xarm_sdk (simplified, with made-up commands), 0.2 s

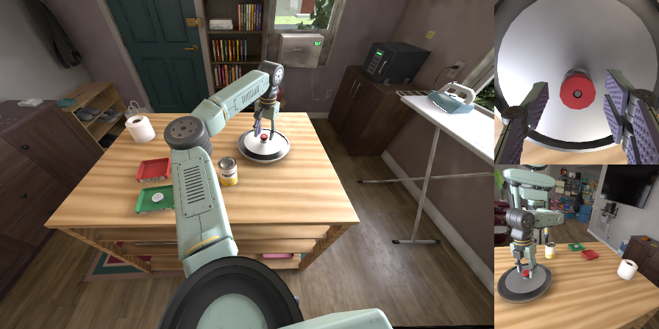R 815 -206 75, 0 0 -100, 69 72 0, 55. Base. Camera 235 -15 520, 67 -13 -73, -19 -98 0
arm.set_servo_cartesian([815.3, -206.4, 75.0, 179.9, -0.2, 136.1])
arm.set_gripper_position(389)
base.move(0.0, 0.0, 0.0)

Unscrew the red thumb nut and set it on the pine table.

arm.set_servo_cartesian([815.5, -205.4, 74.0, 179.9, -0.2, 135.6])
arm.set_gripper_position(170)
base.move(0.0, 0.2, 0.0)
